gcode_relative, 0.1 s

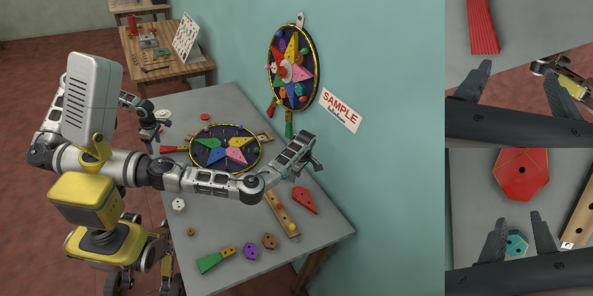R 262 -697 70, -2 -2 -100, -84 54 1, 31. L 311 -60 94, 0 0 -100, -100 3 0, 70. Base. Camera -453 -521 900, 70 13 -70, 18 -98 0

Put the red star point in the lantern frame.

T1 G91 G1 X-18.8 Y-15.6 Z-6.8 A0.4 B-0.4 C-5.8 S31.2
